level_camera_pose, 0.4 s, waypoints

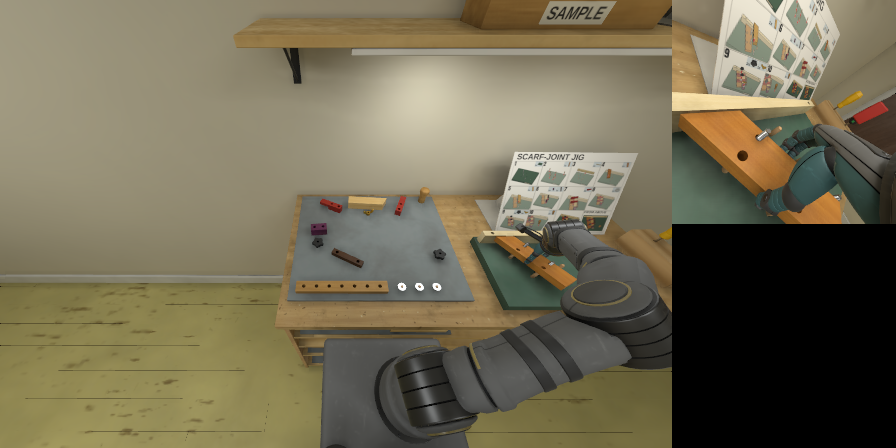R 631 605 389, -1 100 -1, 91 1 42, 51, tips 14 7 105, 21 70 105, 5 70 105. Base. Head 0 49. Camera 1543, 0 75 66, 100 0 0
R658651347499600499591501542051t500500500i500500500m500500500 B500500500 E500500

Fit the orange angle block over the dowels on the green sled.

R658651347498600506591499541036t501521498i498490499m500491498
